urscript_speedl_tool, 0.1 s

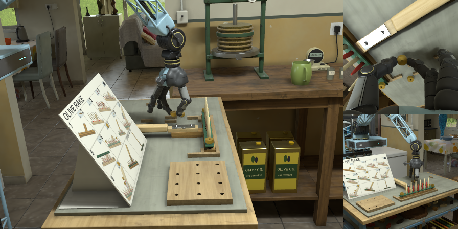R -11 477 1359, 0 100 0, -83 0 56, 21, tips 0 -20 175, 30 99 175, 0 24 178, -30 95 176. Base. Camera 565, -2 34 94, 100 5 0

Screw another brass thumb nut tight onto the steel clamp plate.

speedl(in_tool([0.166, -0.125, -0.011, 0.00, 0.00, 0.00]), a=5)
rq_move(245)
set_thumb([0.000, 0.000, 0.000])
set_index([0.000, 0.000, 0.000])
set_middle([0.000, 0.000, 0.000])
set_ring([0.000, 0.000, 0.000])
set_base([0.000, 0.000, 0.00])
